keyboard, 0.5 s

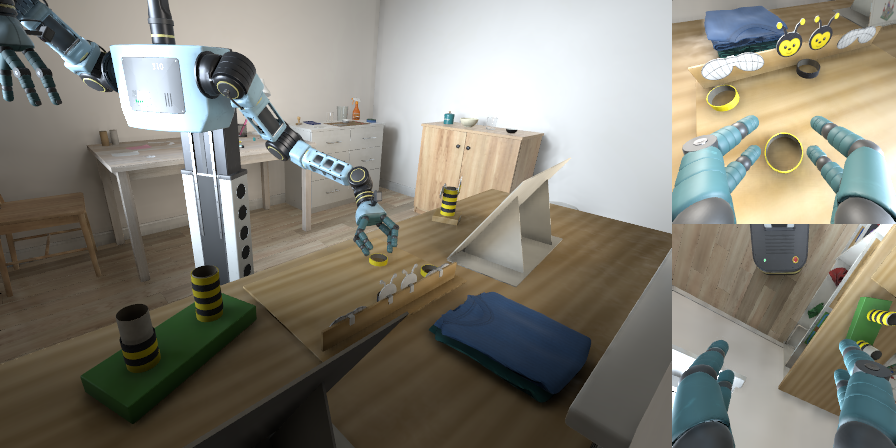R -598 53 713, 0 100 0, 95 0 -32, 112, tips 19 -66 131, 19 66 131, -19 66 131, -19 -66 131. L 130 425 860, 22 62 -75, -96 0 -29, 53, tips 19 35 131, 19 -34 131, -19 -34 131, -19 34 131. Base. Camera 478, 1 39 92, 100 -3 0

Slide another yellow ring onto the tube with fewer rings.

L> d1 f13 s3 thumb 0 3 1 index 0 -6 1 middle 0 -5 1 ring 0 6 1
